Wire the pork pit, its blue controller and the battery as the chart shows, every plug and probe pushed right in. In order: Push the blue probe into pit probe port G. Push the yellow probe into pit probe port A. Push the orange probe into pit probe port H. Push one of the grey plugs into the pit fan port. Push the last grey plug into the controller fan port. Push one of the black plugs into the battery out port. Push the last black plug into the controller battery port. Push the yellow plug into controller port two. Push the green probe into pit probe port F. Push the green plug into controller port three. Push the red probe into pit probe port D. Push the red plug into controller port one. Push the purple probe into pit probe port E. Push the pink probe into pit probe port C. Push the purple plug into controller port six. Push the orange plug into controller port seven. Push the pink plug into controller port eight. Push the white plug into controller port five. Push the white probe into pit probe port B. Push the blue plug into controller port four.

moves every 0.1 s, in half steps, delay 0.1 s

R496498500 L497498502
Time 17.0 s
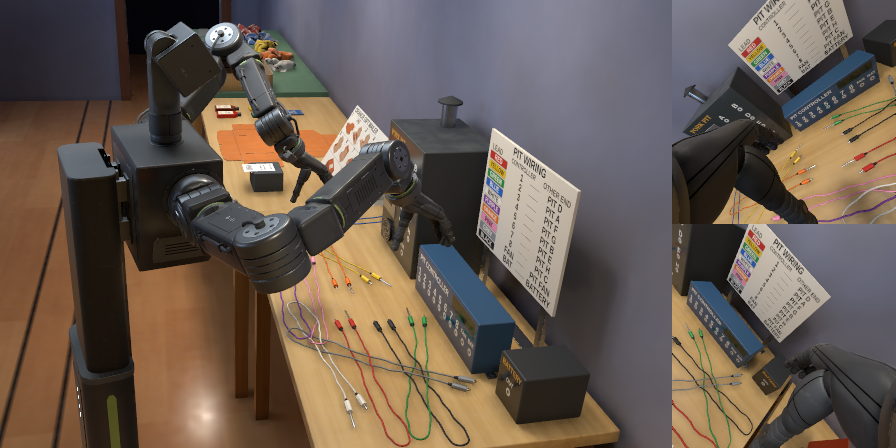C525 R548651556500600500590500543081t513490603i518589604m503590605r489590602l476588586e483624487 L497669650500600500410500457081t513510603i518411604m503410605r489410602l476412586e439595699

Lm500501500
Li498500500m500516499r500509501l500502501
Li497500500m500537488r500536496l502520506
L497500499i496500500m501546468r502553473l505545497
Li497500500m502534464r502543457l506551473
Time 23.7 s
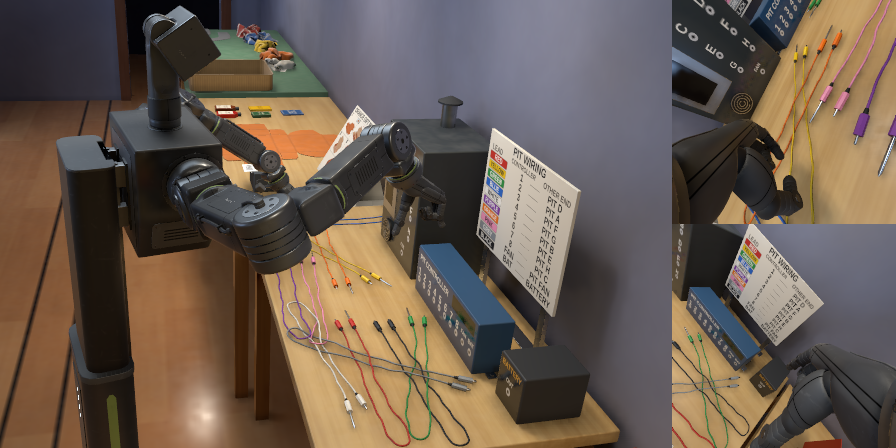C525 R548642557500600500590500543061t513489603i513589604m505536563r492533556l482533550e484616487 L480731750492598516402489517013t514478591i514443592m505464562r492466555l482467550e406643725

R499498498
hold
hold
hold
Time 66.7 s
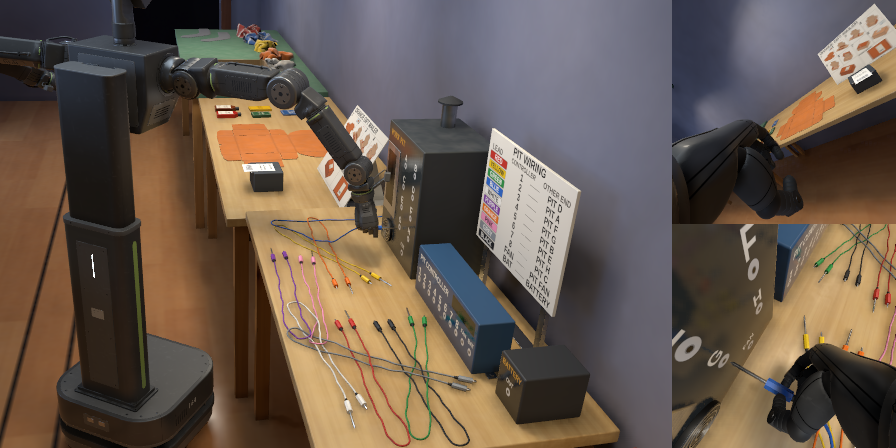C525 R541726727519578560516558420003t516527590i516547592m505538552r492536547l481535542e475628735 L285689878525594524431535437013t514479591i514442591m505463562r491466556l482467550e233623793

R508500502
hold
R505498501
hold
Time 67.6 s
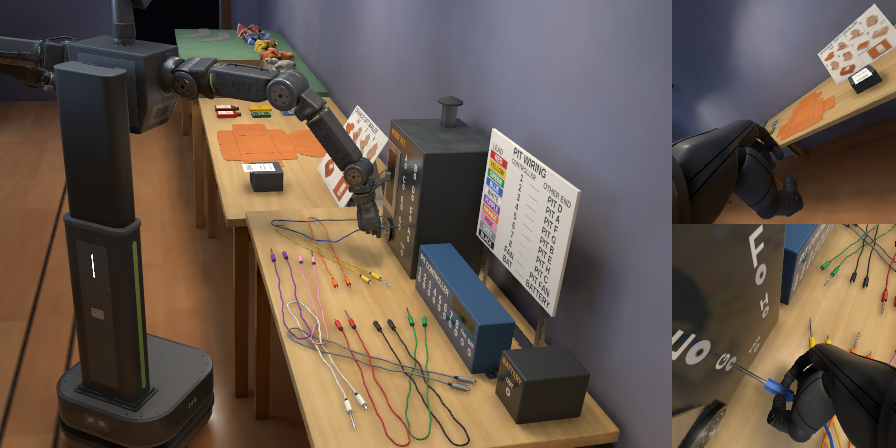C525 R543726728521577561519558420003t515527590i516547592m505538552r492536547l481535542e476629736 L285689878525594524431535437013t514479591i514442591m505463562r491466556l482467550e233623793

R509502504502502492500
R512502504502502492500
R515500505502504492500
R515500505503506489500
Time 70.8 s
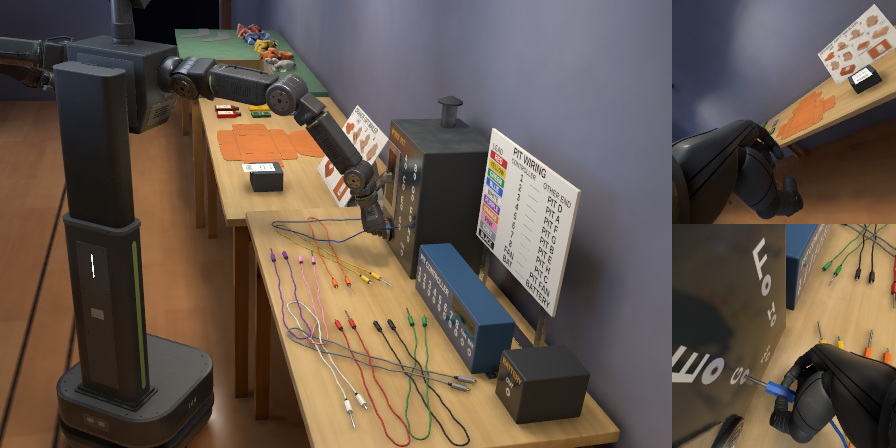C525 R549727728534576556519552417002t513527590i516546591m505538553r492536547l481535542e476631736 L285689878525594524431535437013t514479591i514442591m505463562r491466556l482467550e233623793

R510500501525500503500
R507502500542500507500
R509500504
R509498504504498500500
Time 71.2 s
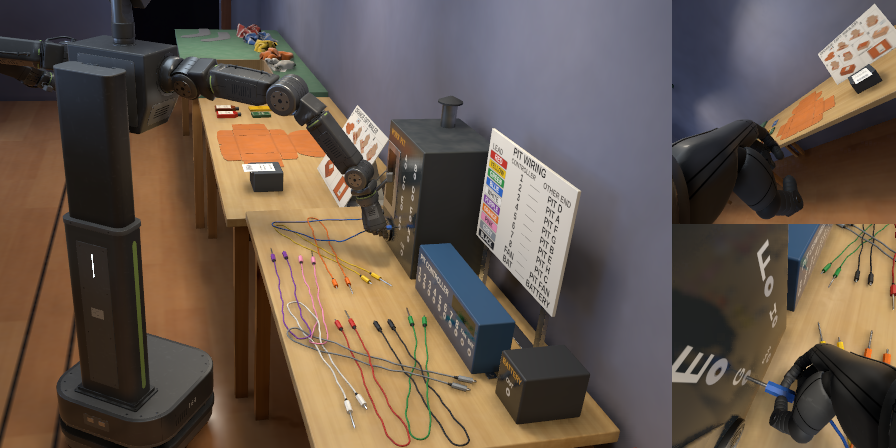C525 R549727729532570564517562423002t513527590i516546591m505538553r492536547l481535542e476635736 L285689878525594524431535437013t514479591i514442591m505463562r491466556l482467550e233623793

R509498504485498495500t505518491
hold
hold
hold
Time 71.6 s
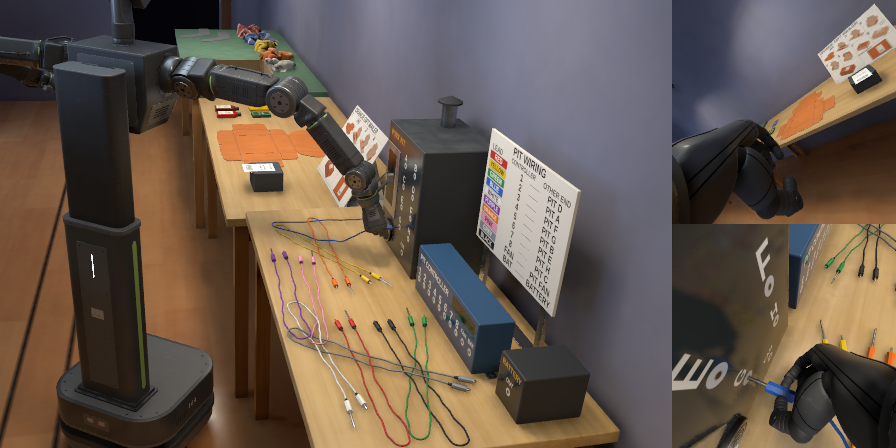C525 R550727729533572561519559421002t514527590i516546591m505538553r492536547l481535542e476633736 L285689878525594524431535437013t514479591i514442591m505463562r491466556l482467550e233623793

R505500501497500499500
hold
hold
hold
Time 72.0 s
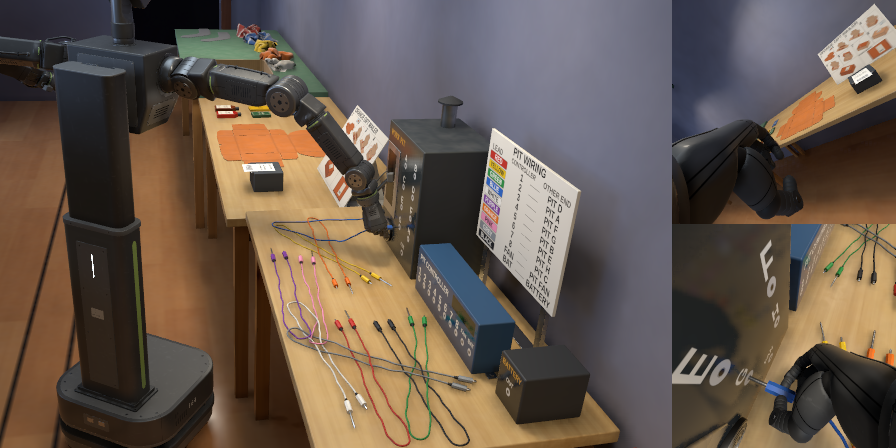C525 R550727729533573560519557420002t514527590i516546591m505538553r492536547l481535542e476633736 L285689878525594524431535437013t514479591i514442591m505463562r491466556l482467550e233623793

hold
hold
R507500500485500498500
R508498502475500494500
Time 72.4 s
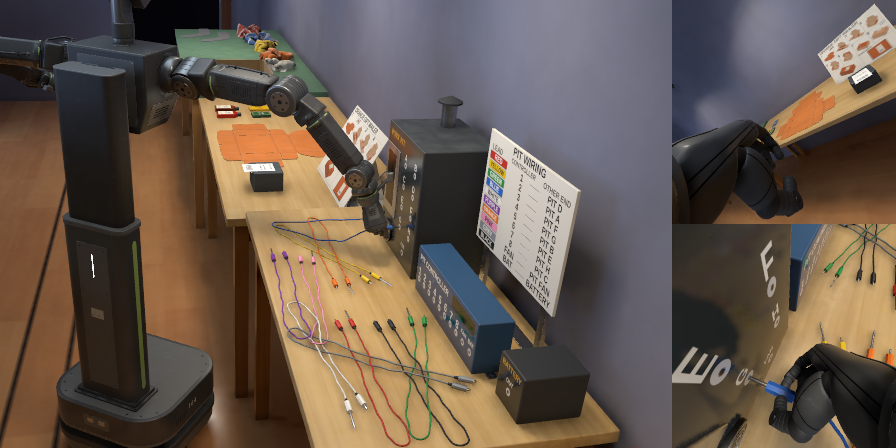C525 R550727729533574559519556419002t514527590i516546591m505538553r492536547l481535542e476633736 L285689878525594524431535437013t514479591i514442591m505463562r491466556l482467550e233623793

R508498502489500497500
R511500503514500503500
R510502501536500509500
R511502503540498508500
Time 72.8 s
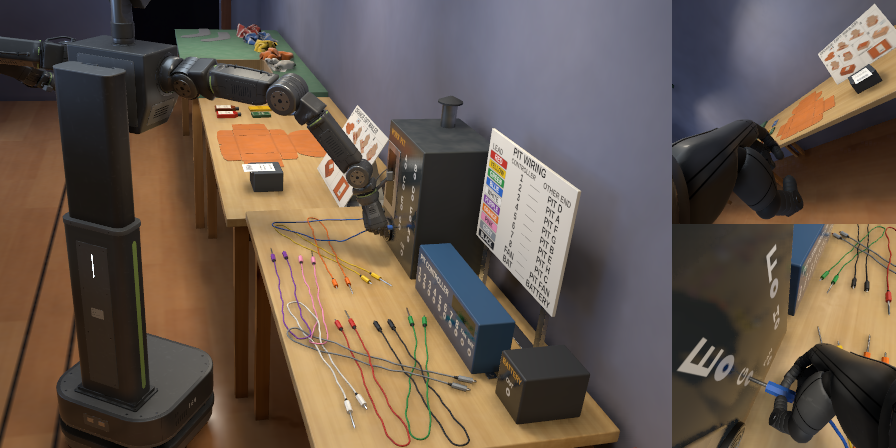C525 R550727729533574559517557420002t514527590i516546591m505538553r492536547l481535542e476633736 L285689878525594524431535437013t514479591i514442591m505463562r491466556l482467550e233623793

R511500503518498503500t505518490i503487492
R511500503488498496500
R510498501467500492500
R511496503462500491500
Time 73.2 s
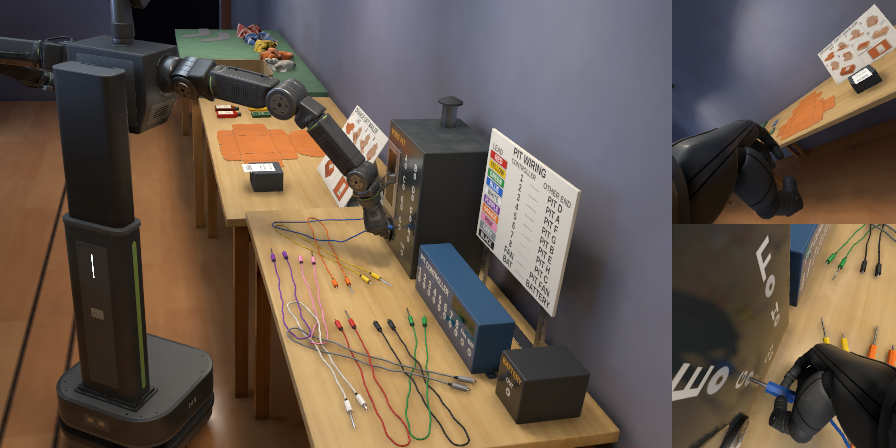C525 R550727729532573560517558420002t514527590i516546591m505538553r492536547l481535542e476634736 L285689878525594524431535437013t514479591i514442591m505463562r491466556l482467550e233623793

R511498503484500496500
R513500502510500501500
R513500502521500504500
hold
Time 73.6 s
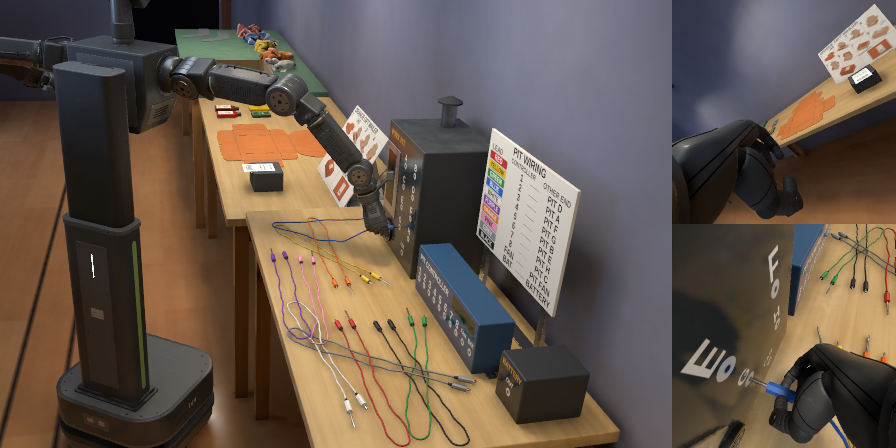C525 R550727729533575558517555418002t513527590i516546591m505538553r492536547l481535542e476633736 L285689878525594524431535437013t514479591i514442591m505463562r491466556l482467550e233623793

hold
hold
hold
hold
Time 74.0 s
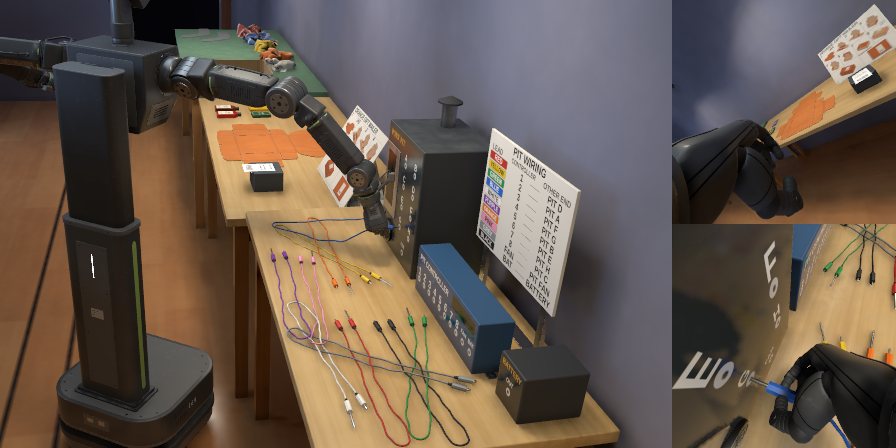C525 R550726729533573560518558420002t513527590i516546591m505538553r492536547l481535542e476634736 L285689878525594524431535437013t514479591i514442591m505463562r491466556l482467550e233623793

R504502500t503509496i501493497
R506500499t500499500i500499500
R507500500i500501500
R505500501t500499500
R496500500t501498499i500502499
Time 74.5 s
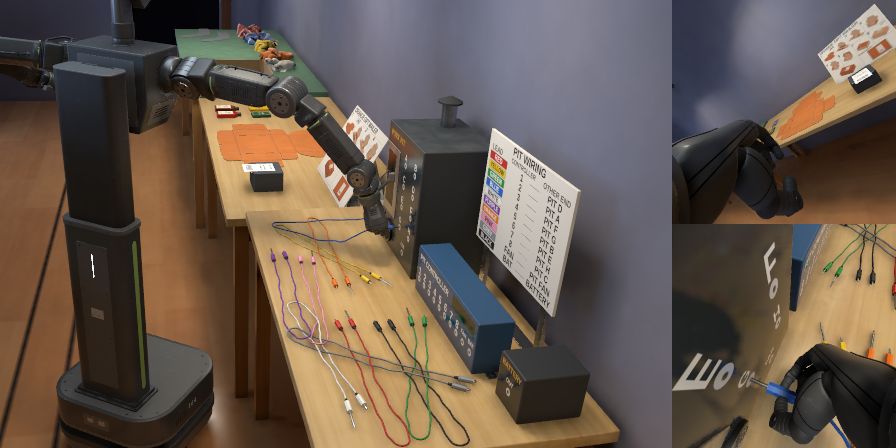C525 R551727729533573560518558420004t513526590i515548592m505538553r492536547l481535542e476634736 L285689878525594524431535437013t514479591i514442591m505463562r491466556l482467550e233623793

R486498499t501497500i500502500
R476498498501498497500t500496500i499504500
R471498499i500503500
R478498499501500497500t501500500i499504500m500499504r500500502l500500502
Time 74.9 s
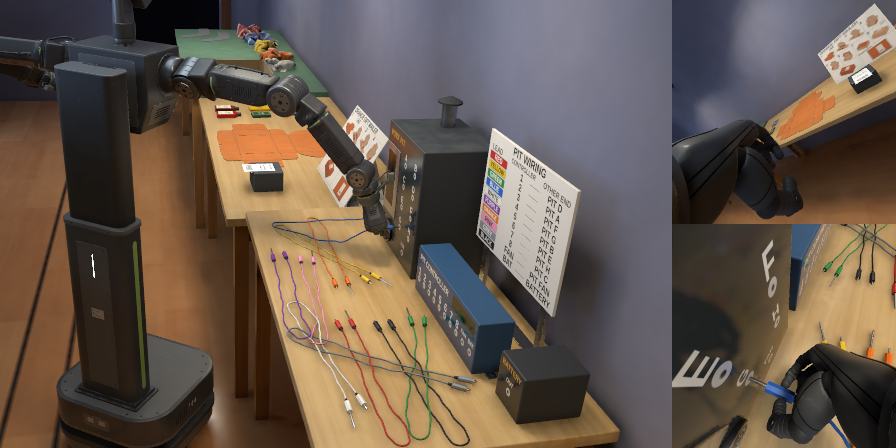C525 R549727729533573560518558420010t513522590i515551591m505538553r492536547l481535542e475631734 L286689878525594524431535437013t514479591i514442591m505463562r491466556l482467550e233623793

Rt501503500m500500505r500500503l500499502
Rm500500505r500497504l501498505
Ri500497500m500500506r500498507l501498506
Rt501505500i501495500
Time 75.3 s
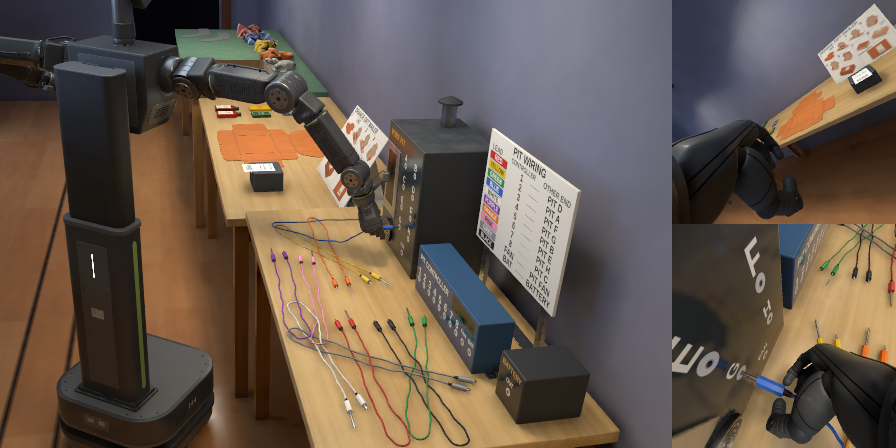C525 R547727729534572560519558421009t514524590i515554592m505537558r492534551l482533546e475630734 L285689878525594524431535437013t514479591i514442591m505463562r491466556l482467550e233623793

R497500499
Ri500495500
Rt500497500i500495500
Rt500503498i501495497m500500499r500500499
